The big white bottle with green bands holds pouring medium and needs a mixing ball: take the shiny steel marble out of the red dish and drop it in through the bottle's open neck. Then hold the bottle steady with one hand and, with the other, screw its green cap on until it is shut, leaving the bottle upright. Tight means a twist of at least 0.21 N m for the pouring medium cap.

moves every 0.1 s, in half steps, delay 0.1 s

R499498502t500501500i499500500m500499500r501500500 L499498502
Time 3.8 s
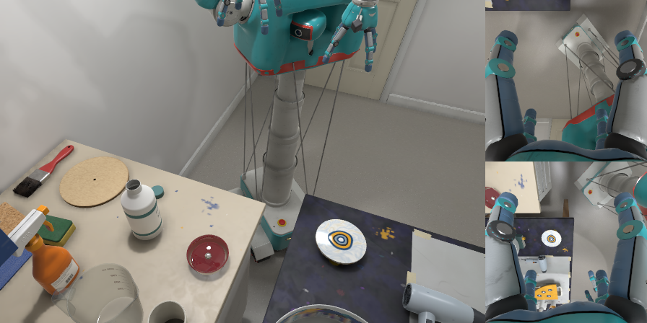C546 R501577434501600499592500540126t500427623i572500623m500572623r428500623e438536468 L567603444500600500409500460126t500573623i573500623m500427623r427500623e630560477

R492516500494490498500t500509500i491500500m500491500r509500500
R478544496486476498500t500512500i488500500m500488500r512500500
R465570490478460498500t500511500i489500500m500489500r511500500
R459584482473450499500t500508499i490500499m500490499r510500499
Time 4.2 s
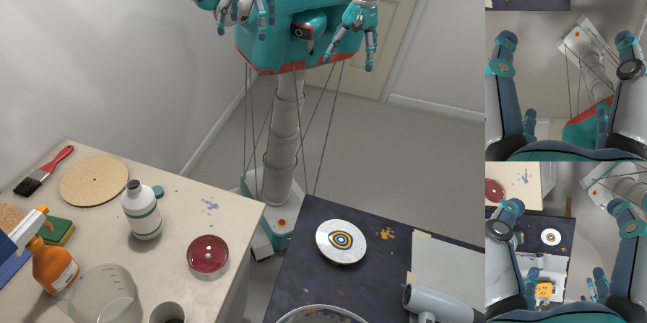C546 R499584433502600492586502551112t500437624i563500624m500563624r437500624e434540467 L567603444500600500409500459126t500573623i573500623m500427623r427500623e630560477

R457588475473446501500t500506500i490500500m500490500r510500500
R456588466474444505500t500505500i489500500m500489500r511500500
R457582454479444508500t500506500i488500500m500488500r512500500
R455576446483444510500t500507500i489500500m500489500r511500500e464616494
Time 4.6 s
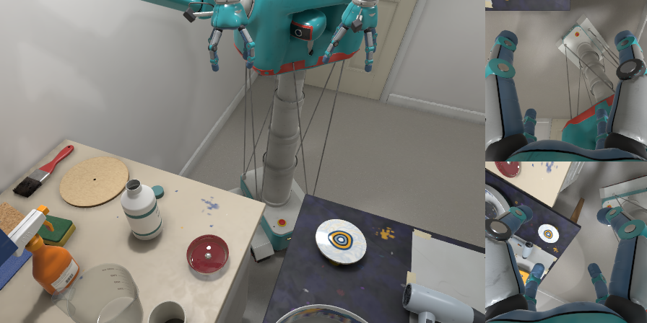C546 R490603426508597475559516579093t500445623i551500623m500551623r449500623e420564462 L567603444500600500409500460126t500573623i573500623m500427623r427500623e630560477

R456568437487444511500t500508500i489500500m500489500r511500500e472600504
R456562429488444511500t500508500i488500500m500488500r512500500e483574510
R458554421492446512500t500508500i488500500m500488500r512500500e490544507
R457548417496448513500t500508500i488500500m500488500r512500500
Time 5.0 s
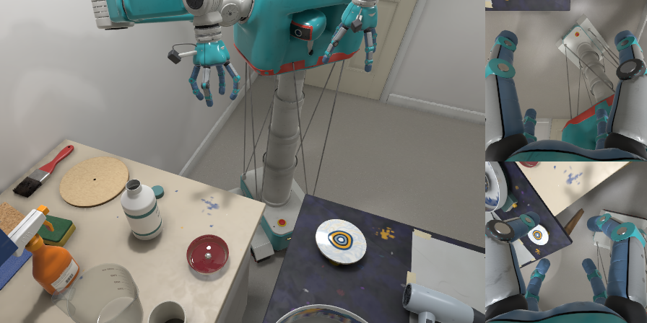C546 R481619412512595470520527594071t500454623i538500623m500538623r462500623e414585462 L567603444500600500409500460126t500573623i573500623m500427623r427500623e630560477

R460544414497448512500t500511500i487500500m500487500r513500500
R461544412497448512500t500512500i487500500m500487500r513500500
R465548413497448512500t500512500i494500500m500494500r506500500e518496468
R469550412497446512500t500513500i494500500m500494500r506500500e524530453
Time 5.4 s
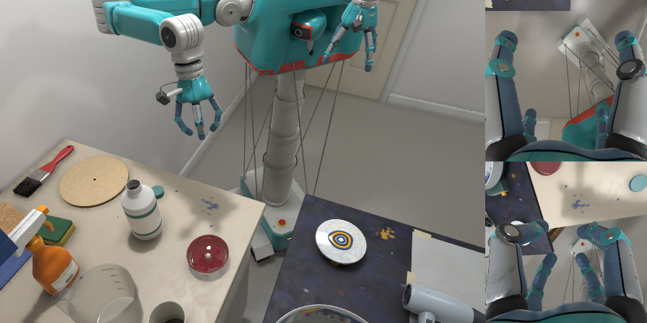C546 R472630393513596474480528594045t500466623i525500624m500525624r475500624e415586460 L567603444500600500409500460126t500573623i573500623m500427623r427500623e630560477

R477556414499446512500t500506500i497500499m500497499r503500499e531560444
R486562417498446514500t500508497i484500494m500484494r516500494
R496566420498446514500t500504500i499500500m500499500r501500500
R505570424498446514500t500508497i490500496m500490496r510500496
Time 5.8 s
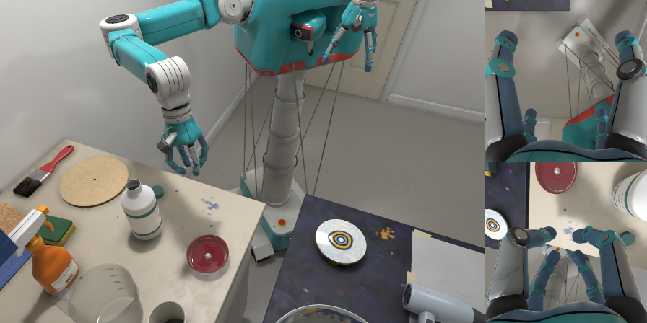C546 R469644375514597480442525577026t500477622i516500621m500516621r484500621e422597449 L567603444500600500409500460126t500573623i573500623m500427623r427500623e630561477

R512572431500446515500t500515493i483500490m500483490r517500490
R517576432502446515500t500501500i500500499m500500499r500500499
R521578433502448513500t500496503i510500504m500510504r490500504
R525578436501448513500
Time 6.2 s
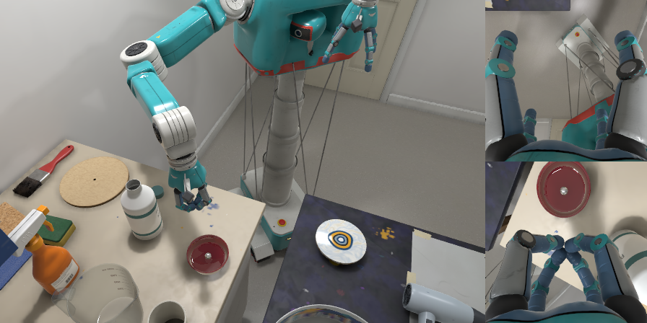C546 R472661360510599487413515548010t500486620i509500618m500509618r491500618e436609436 L567603444500600500409500460126t500573623i573500623m500427623r427500623e630561477

R522566446501456511500
R518550457502466507500
R510530474501478504500
hold
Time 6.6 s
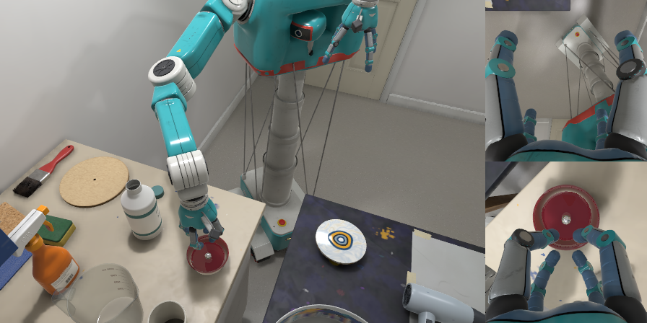C546 R477674350507599492402508520027t500480623i520500623m500520623r480500623e454614425 L567603443500600500409500460126t500573623i573500623m500427623r427500623e630561477

hold
hold
hold
hold
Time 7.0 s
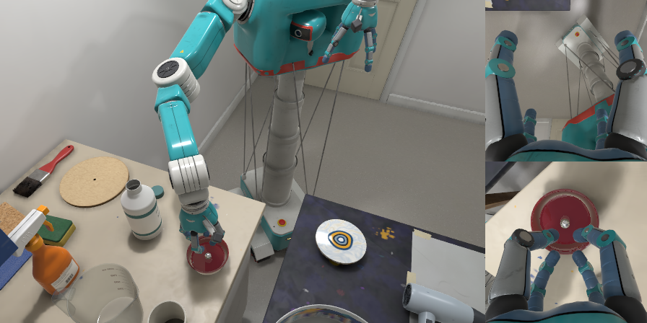C546 R477675349506599491402508518028t500479623i521500623m500521623r479500623e457614424 L567603444500600500409500460126t500573623i573500623m500427623r427500623e630561477

R501494502
hold
hold
hold
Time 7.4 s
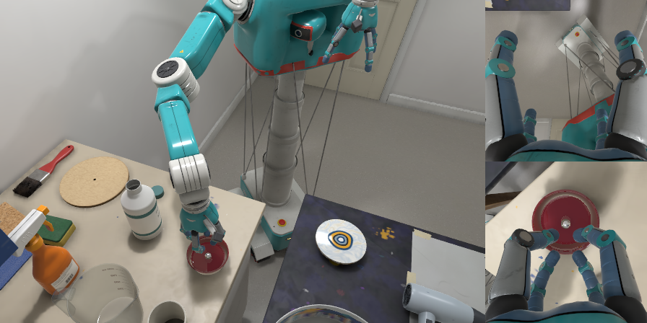C546 R477675349506599491402508518028t500479623i521500623m500521623r479500623e457614424 L567603444500600500409500460126t500573623i573500623m500427623r427500623e630561477

R501522498
R502544494
R506550495
R504544495
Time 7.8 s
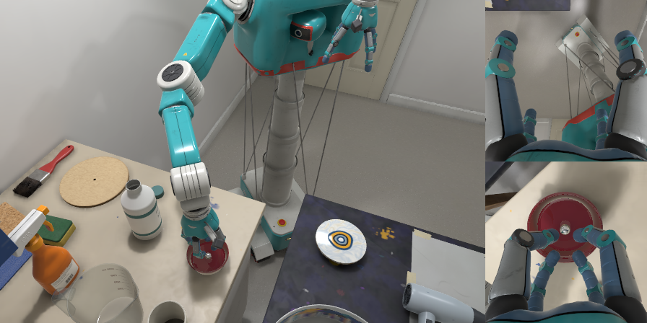C546 R477681348506599492402508518028t500479623i521500623m500521623r479500623e460616424 L567603444500600500409500460126t500573623i573500623m500427623r427500623e630561477

R501540496
R501532498
R502518501
hold
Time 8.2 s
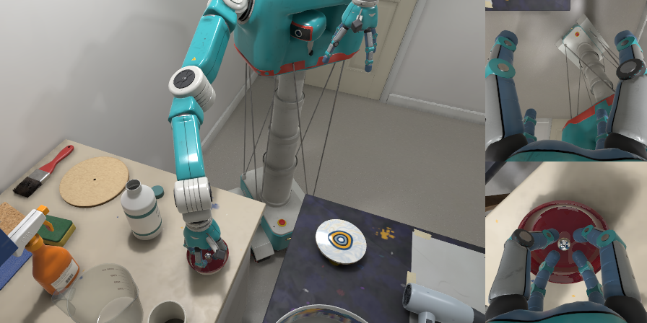C546 R478690348506599492402508518028t500479623i521500623m500520623r479500623e467618422 L567603444500600500409500460126t500573623i573500623m500427623r427500623e630561477

hold
Rt500501500i499500500m500499500r501500500
Rt500505500i495500500m500495500r505500500
hold
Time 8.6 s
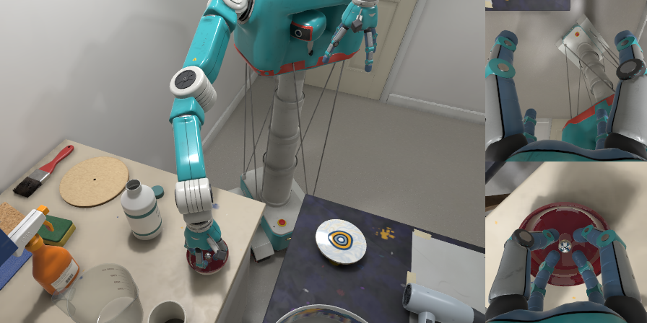C546 R478690348506599491402507518027t500480623i520500623m500520623r480500623e467619422 L567603444500600500409500460126t500573623i573500623m500427623r427500623e630561477

Rt500505500i495500500m500495500r505500500
Rt500505500i495500500m500495500r505500500
Rt500505500i495500500m500495500r505500500
Rt500505500i495500500m500495500r505500500
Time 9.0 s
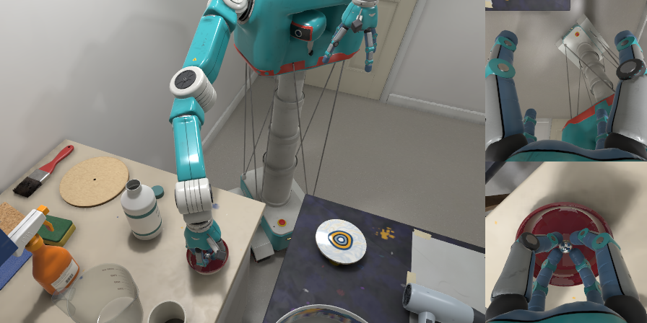C546 R478690348506599491402507518015t500486623i515500623m500515623r485500623e467619422 L567603444500600500409500460126t500573623i573500623m500427623r427500623e630561477

Rt500501500i494500500m500499500r501500500
Rt500504498i495500498m500495498r505500498
Rt500508496i490500494m500489494r511500494
Rt500510494i487500491m500485492r515500492
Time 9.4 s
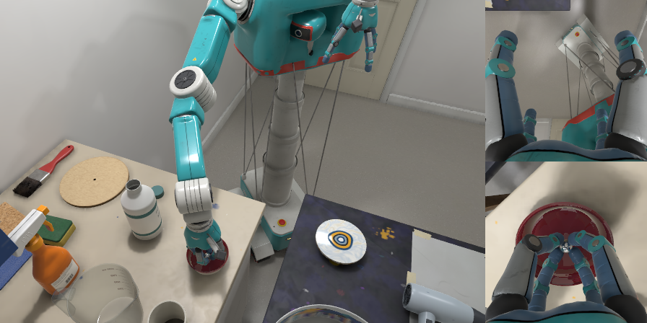C546 R478690348506599491402507518013t500487624i512500624m500514624r486500624e467619422 L567603444500600500409500460126t500573623i573500623m500427623r427500623e630561477

Rt500508496i489500494m500488494r512500494
hold
hold
R494468505t500508496i489500494m500488494r512500494 L493512496493506509500
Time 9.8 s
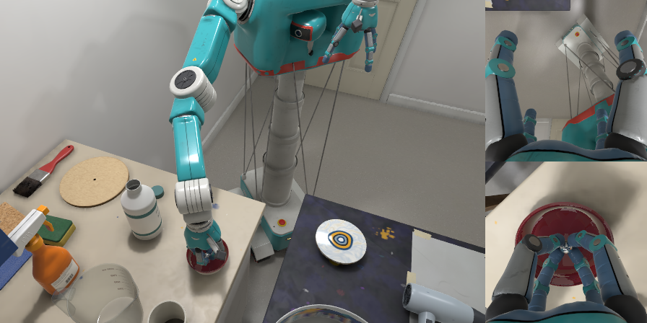C546 R478690348506599491402507518011t500488623i512500623m500513623r487500623e467619422 L567603444500600500409500460126t500573623i573500623m500427623r427500623e630561477

R489436509500496500500 L486530490488512519500
R477416516499484502500t500509495i488500493m500487493r513500493 L481546486482516528500
R467410522501472504500 L480554484476520533500
R457410527501460504500i487500493m500486492r514500492 L478556483474522534500
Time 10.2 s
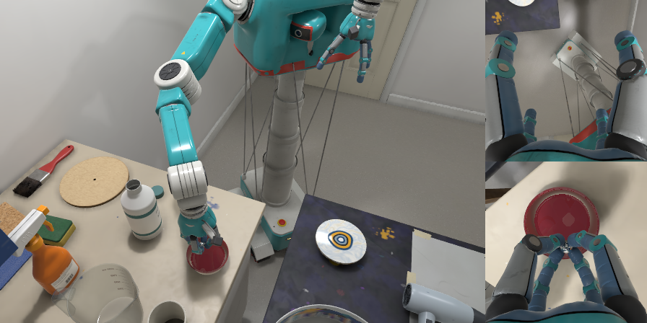C546 R474677350506599491401506510011t500488623i512500623m500513623r487500623e458615424 L564611440484598490407482469126t500573623i573500623m500427623r427500623e635567476

R448416529502450507500t500510494i486500492m500484491r515500491 L476556481472522533500
R444418530502444507500 L474560480472520533500
R446418530503442505500m500485492 L476560481470520533500
R443418531505440506500t500510495r515500492e463464521 L476560481468518532500
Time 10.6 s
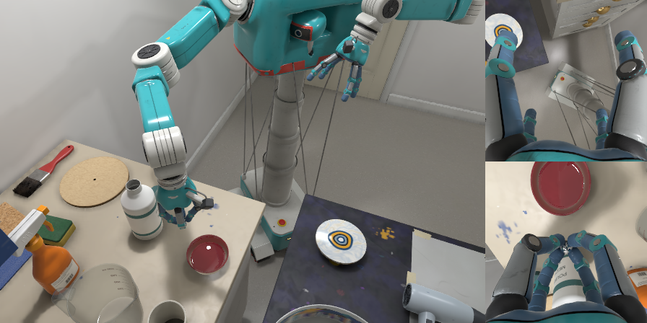C546 R463659355503600494404502473011t500488623i512500623m500513623r488500623e445606428 L558624435458587475411455491126t500573623i573500623m500427623r427500623e645582477

R443420531505442506500 L476558481466518532500
R436426534503442505500 L474560480465516529500
R430432534503440505500 L476562483465516529500
R424444534501442502500 L474558482465514529500
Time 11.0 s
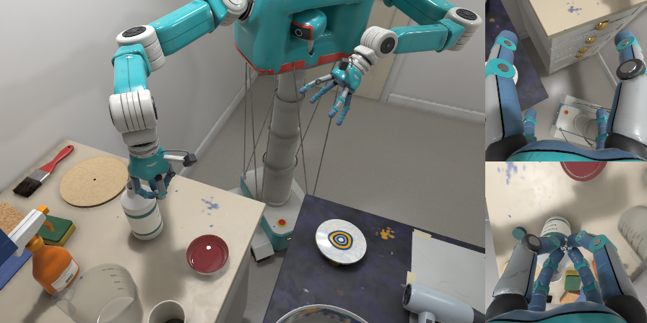C546 R448641363501600499428499430011t500488623i512500623m500513623r488500623e434595435 L552638430434564461426436519126t500573623i573500623m500427623r427500623e652606482

R422456534502446501500 L474560480463512529500
R433468531501456502500 L474560480461510528500
R452480522499470502500 L478556481464508525500
R474490511500484500500 L483544487471506521500
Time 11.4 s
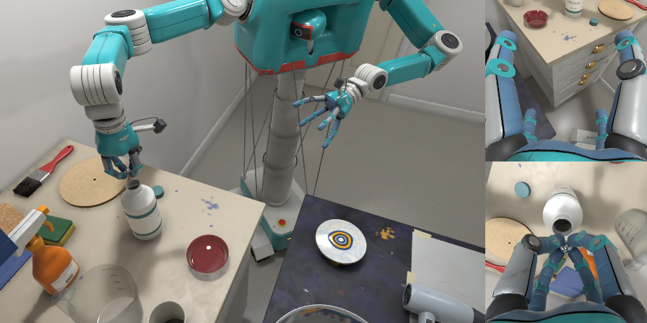C546 R434634369500600499454499411011t500488623i512500623m500513623r488500623e428589441 L546651425420538453442431543126t500573623i573500623m500427623r427500623e650625489

L488530490479504515500
L493514494490502507500
hold
hold
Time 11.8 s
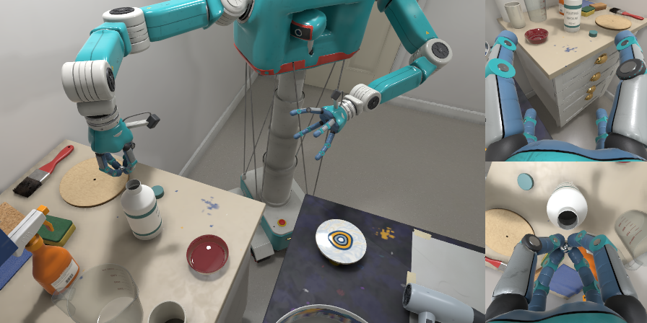C546 R433634369500600500456500410011t500488623i512500623m500513623r488500623e428589441 L545655423417527451447432551126t500573623i573500623m500427623r427500623e648629490

hold
hold
hold
R499498502 L498496501
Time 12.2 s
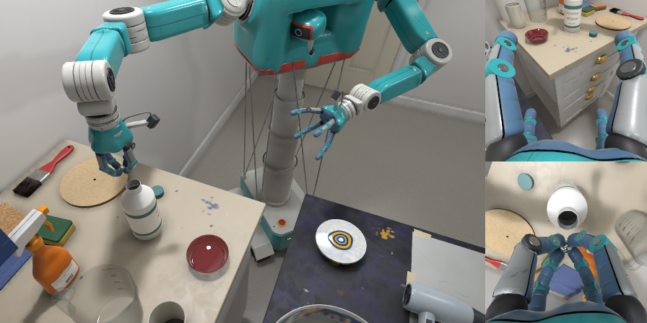C546 R433634369500600500456500410011t500488623i512500623m500513623r488500623e428589441 L545655423417528451447432551126t500573623i573500623m500427623r427500623e648629490

hold
R498498501
L499496502
hold
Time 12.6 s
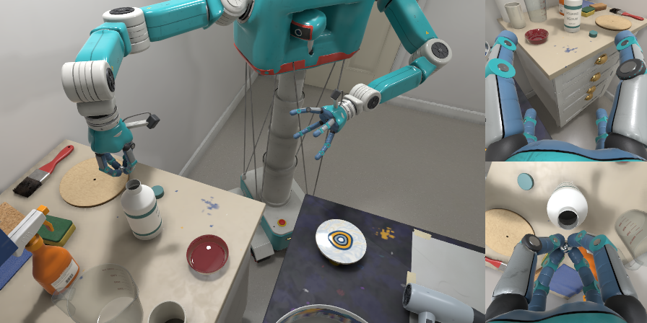C546 R433634369500600500456500410011t500488623i512500623m500513623r488500623e428589441 L545655423417528451447432551126t500573623i573500623m500427623r427500623e648629490

R501502502
R510522503m499484492
R518542503m499484492
R514548502m499484491
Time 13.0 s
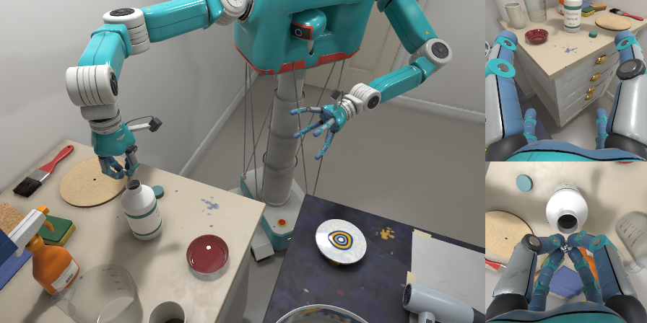C546 R435640369500600500456500410011t500488623i512500623m500512623r488500623e428591441 L545655423417528451447432551126t500573623i573500623m500427623r427500623e648629490

R506538500
R502520501
hold
hold
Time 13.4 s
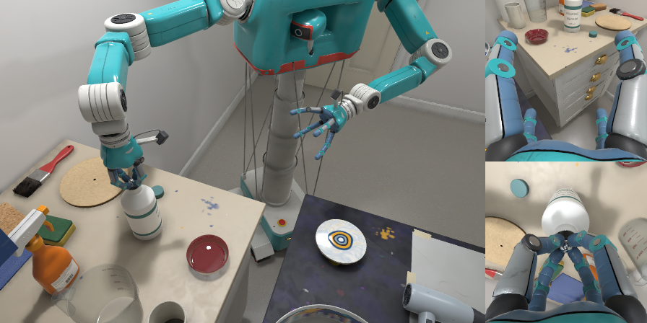C546 R436645369500600500456500410011t500488623i512500623m500512623r488500623e428593441 L545655423417528451447432551126t500573623i573500623m500427623r427500623e648629490

hold
R499498502
Rt500508496i490500495m499488494r512500494
Rt500503499i496500498m500496498r504500498
Rt500499500i501500500m500501500r499500500
Rt500498500i502500500m500502500r498500500
Rt500497500i503500500m500503500r497500500
Rt500496500i504500500m500504500r496500500
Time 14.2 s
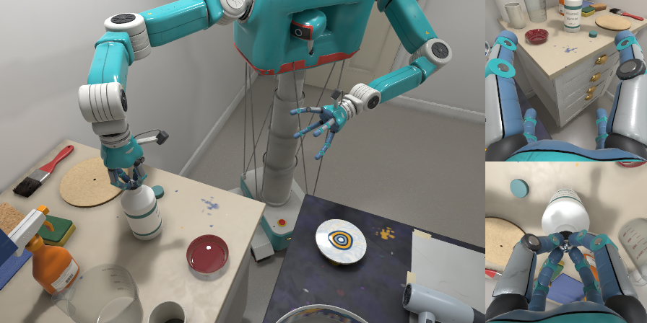C546 R436645369500600500456500410015t500486623i514500623m500515624r485500623e427593442 L545655423417528451447432551126t500573623i573500623m500427623r427500623e648629490

Rt500488500i512500500m500511500r489500500
Rt500484500i516500500m500516500r484500500
Ri514500500
hold
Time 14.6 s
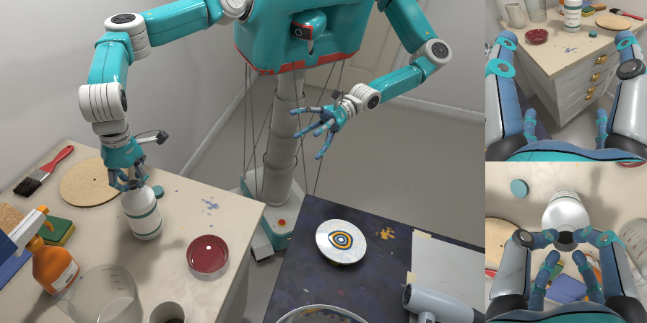C546 R436645369500600500456500410038t500474624i525500623m500525623r475500623e427593442 L545655423417528451447432551126t500573623i573500623m500427623r427500623e648629490

hold
Rt500499500i502500500
hold
hold
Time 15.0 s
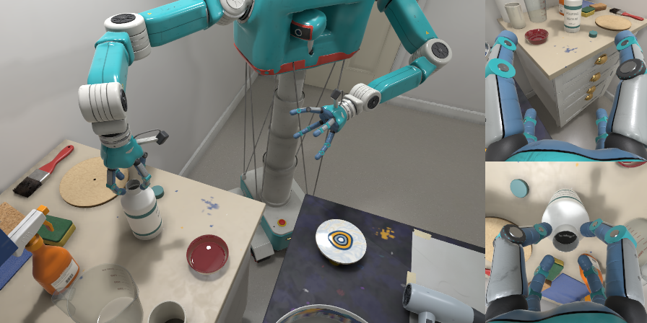C546 R436645369500600500456500410049t500469623i531500623m500531623r469500623e427593442 L545655423417528451447432551126t500573623i573500623m500427623r427500623e648629490

hold
hold
hold
hold
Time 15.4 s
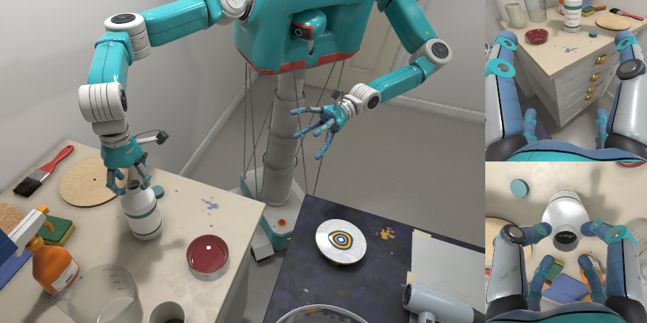C546 R436645369500600500456500410050t500469624i531500623m500532623r468500623e427593442 L545655423417528451447432551126t500573623i573500623m500427623r427500623e648629490

R499498502
R499506502
R499514502
R498518501
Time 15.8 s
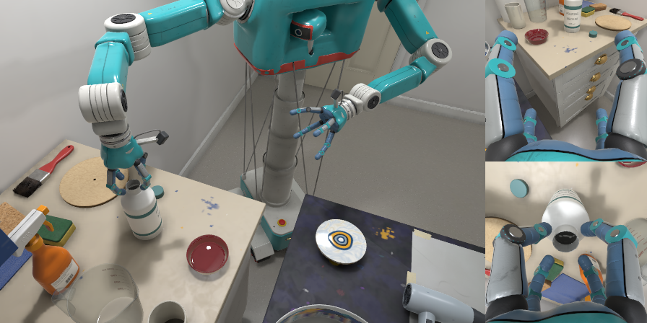C546 R436646369500600500456500410050t500469624i531500623m500532623r468500623e427594442 L545655423417528451447432551126t500573623i573500623m500427623r427500623e648629490

R498516501
R500508500
hold
hold
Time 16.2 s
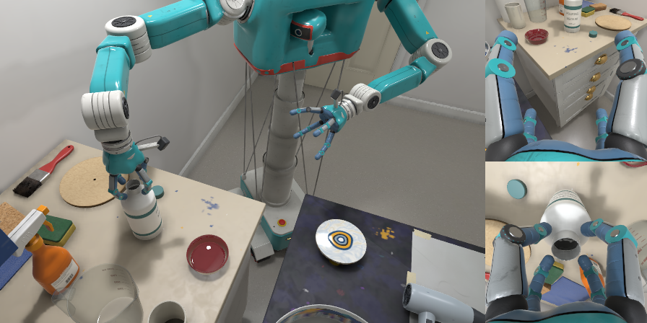C546 R435650369500600500456500410050t500469624i531500623m500532623r468500623e428595442 L545655423417528451447432551126t500573623i573500623m500427623r427500623e648629490

hold
hold
hold
R499496502
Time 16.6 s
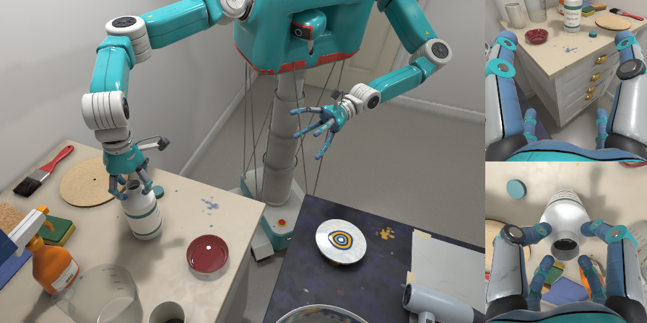C546 R436650369500600500456500410050t500469624i531500623m500532623r468500623e428595441 L545655423417528451447432551126t500573623i573500623m500427623r427500623e648629490

hold
hold
hold
Rt500506500i495500500m500494500r505500500
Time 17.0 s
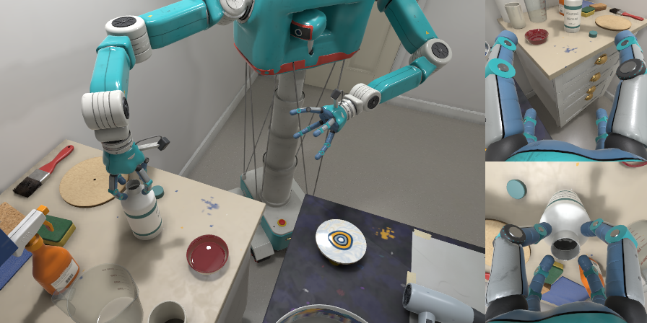C546 R436649369500600500456500410050t500469624i531500623m500532623r468500623e428595441 L545655423417528451447432551126t500573623i573500623m500427623r427500623e648629490

hold
Rt500506500i495500500r506500500
Rt500506500i495500500m500494500r506500500
Rt500506500i495500500m500494500r506500500
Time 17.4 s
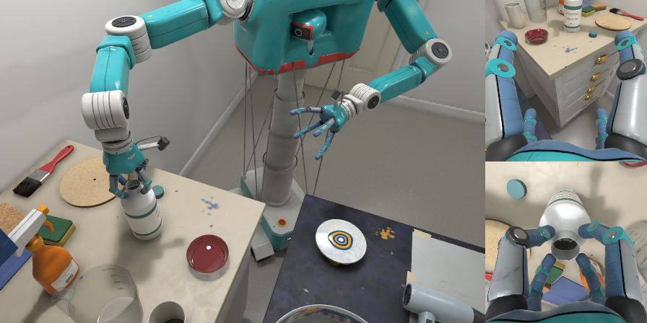C546 R436649369500600500456500410039t500474624i527500623m500527624r473500623e428595442 L545655423417528451447432551126t500573623i573500623m500427623r427500623e648629490

Rt500506500i495500500m500494500r506500500
Rt500501500i495500500m500494500r506500500
Rt500500499i495500500m500499499r501500499
Rt500502499i499500500m500497499r502500499
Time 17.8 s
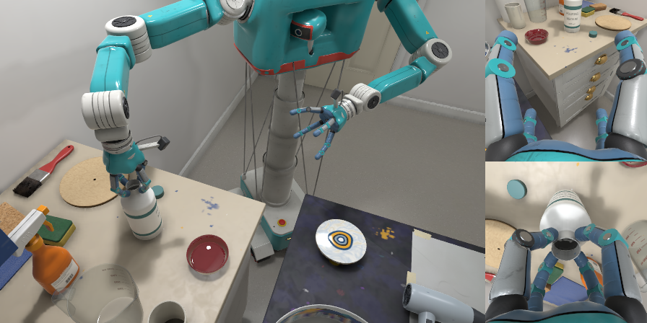C546 R436649369500600500456500410031t500478624i523500623m500522624r478500624e428595442 L545655423417528451447432551126t500573623i573500623m500427623r427500623e648629490

Rt500513495i488500495m500486494r514500494
Rt500519491i479500488m500476488r524500488
Rt500519491i477500487m500475487r525500487
Ri478500488
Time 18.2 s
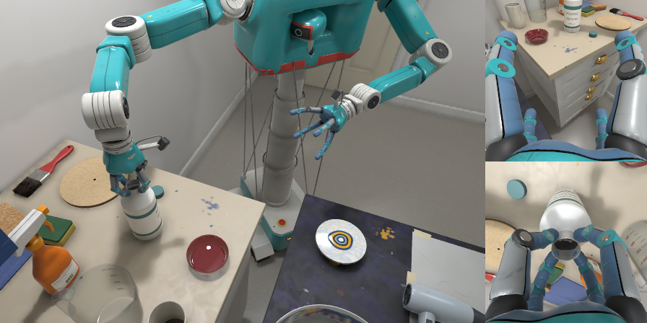C546 R436649369500600500456500410028t500479623i521500623m500521623r479500623e428595442 L545655423417528451447432551126t500573623i573500623m500427623r427500623e648629490

hold
hold
hold
hold
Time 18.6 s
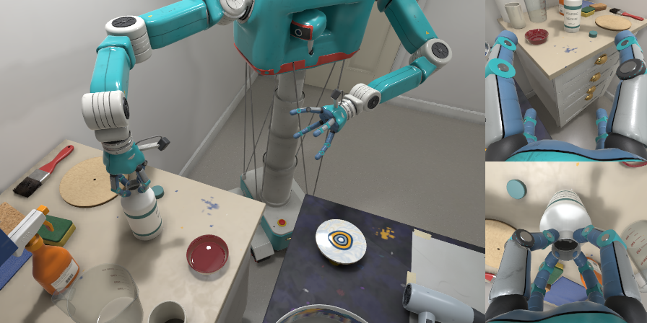C546 R436650369500600500456500410027t500480623i520500623m500521623r479500623e428595441 L545655423417528451447432551126t500573623i573500623m500427623r427500623e648629490

hold
hold
hold
hold
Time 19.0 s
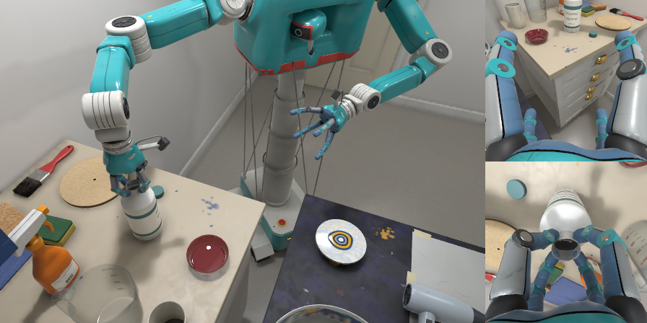C546 R436650369500600500456500410027t500480623i520500623m500521623r479500623e428595441 L545655423417528451447432551126t500573623i573500623m500427623r427500623e648629490

hold
hold
R514480510
R534464520
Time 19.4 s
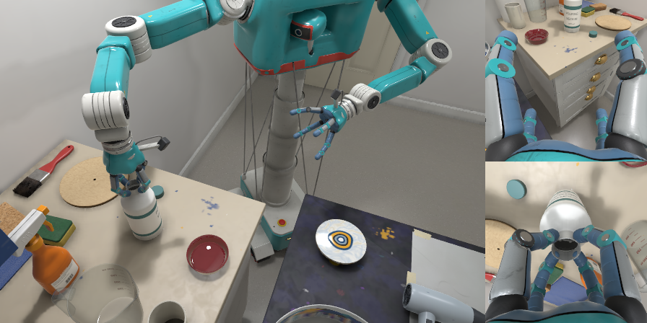C546 R436650369500600500456500410027t500480623i520500623m500521623r479500623e428595441 L545655423417528451447432551126t500573623i573500623m500427623r427500623e648629490

R561464532500500500500t500519491i477500488m500474486r525500487
R582474542t500521489i474500485m500472483r527500484
R589482544t500523488i472500483m500469481r530500482
R589484544t500523486i470500481m500468479r531500480
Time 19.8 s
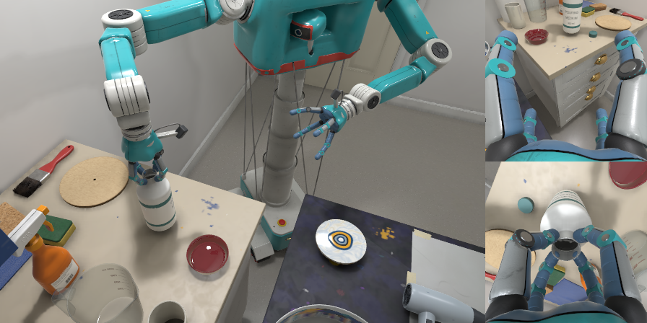C546 R447644375500600500456499410027t500480623i520500623m500521623r479500623e425592444 L545655423417528451447432551126t500573623i573500623m500427623r427500623e648629490

R589486544
R589486544
R591486547
R589486544502500501500
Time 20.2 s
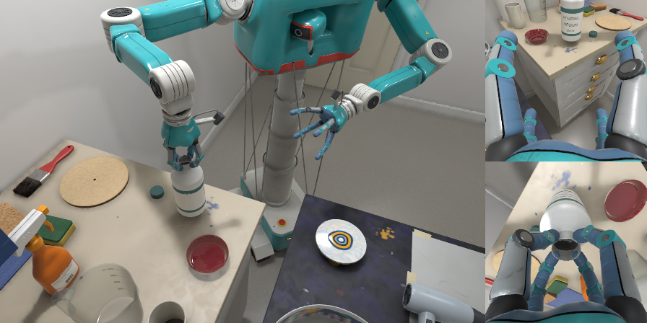C546 R467642384500600499456499410027t500480623i520500622m500520623r480500623e425591444 L545655423417528451447432551126t500573623i573500623m500427623r427500623e648629490

R589486544
R587486544
R589486544
R589486544
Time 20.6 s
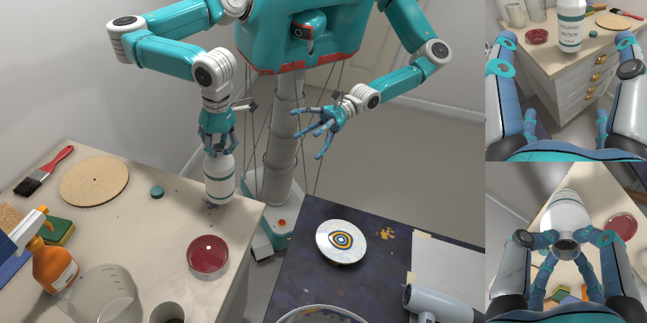C546 R486640393500600500456500410027t500480623i520500622m500520623r480500623e430594439 L545655423417528451447432551126t500573623i573500623m500427623r427500623e648629490

R587486544
R587486544e546504461
R589486544e553492459
R587486544e557488460
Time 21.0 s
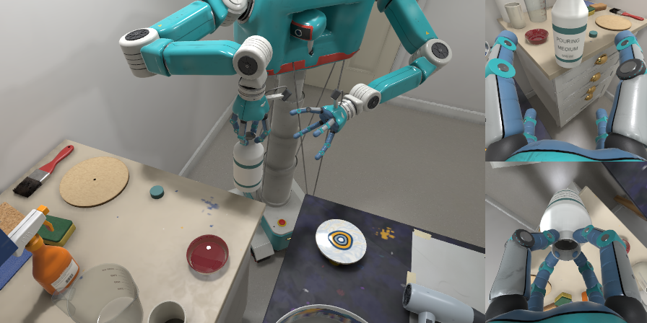C546 R506638403500600500456500410027t500480623i520500622m500520623r480500623e440598431 L544655423417528451447432551126t500573623i573500623m500427623r427500623e648629490

R574486538e556490466
R554490528e540486476
R529492517e522488488
Re505492497
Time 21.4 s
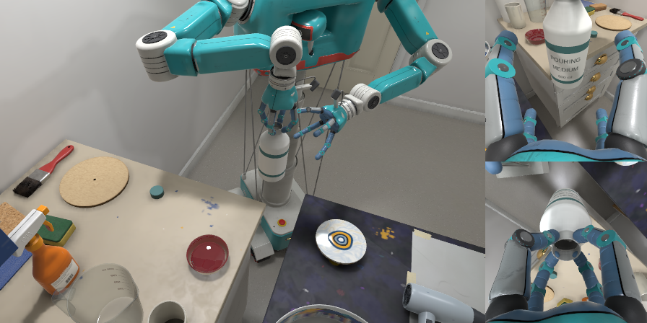C546 R522637410500600500456500410027t500480623i520500622m500520623r480500623e451595423 L545655423417528451447432551126t500573623i573500623m500427623r427500623e648629490

hold
hold
hold
hold
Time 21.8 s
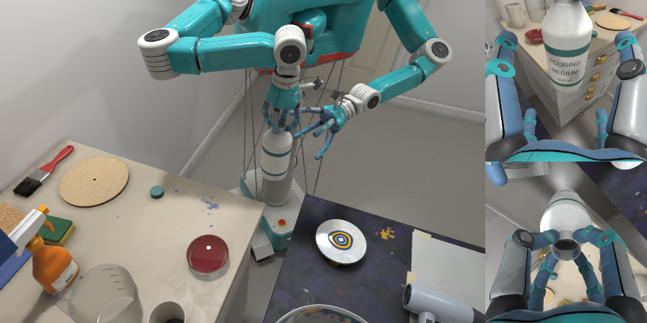C546 R523637411500600500456500410027t500480623i520500622m500520623r480500623e452594423 L545655423417528451447432551126t500573623i573500623m500427623r427500623e647628490

L474504488
L451512475
L440514470498500499500
L442514471
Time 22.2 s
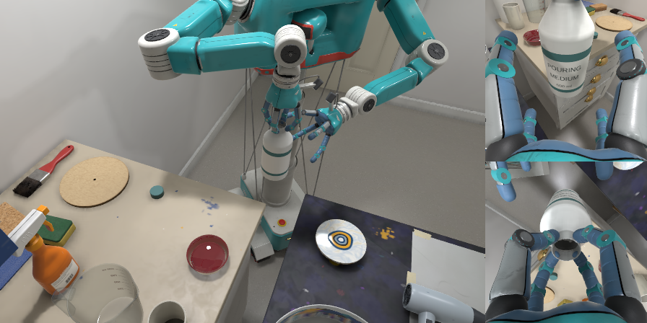C546 R523637411500600500456500410027t500480623i520500622m500520623r480500623e452594423 L538657420417527451447432551126t500573623i573500623m500427623r427500623e638628485

L449514473
L455512475
L459510478
L463508483
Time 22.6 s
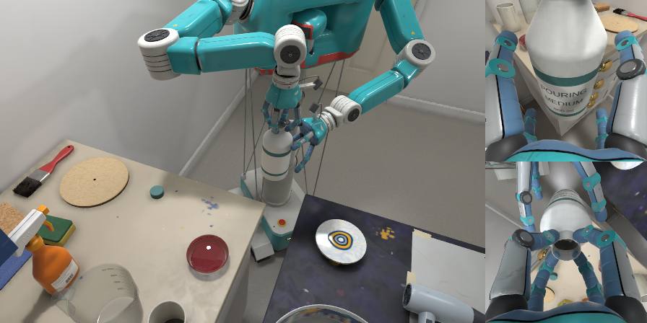C546 R523637411500600500456500410027t500480623i520500622m500520623r480500623e452594423 L527661413417527451447432551126t500573623i573500623m500427623r427500623e626624480

L478504490
hold
hold
hold
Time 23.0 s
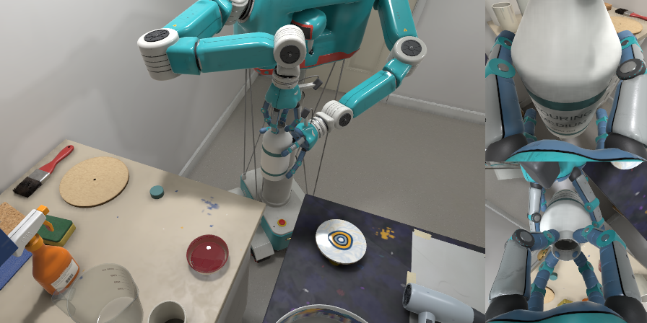C546 R523637411500600500456500410027t500480623i520500622m500520623r480500623e452594423 L523662411417527451447432551126t500573623i573500623m500427623r427500623e622622478

Rt500522488m499468479
hold
L501498504
hold
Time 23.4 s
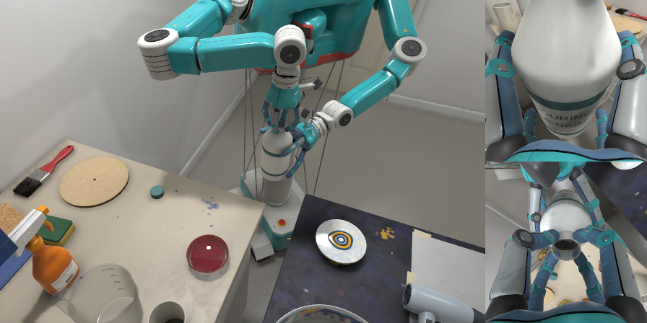C546 R523637411500600500456500410027t500480623i520500622m500520623r480500623e452594423 L523662411417527451447432551126t500573623i573500623m500427623r427500623e622623478

hold
hold
Lt500495500i495500500m500505500r505500500
hold
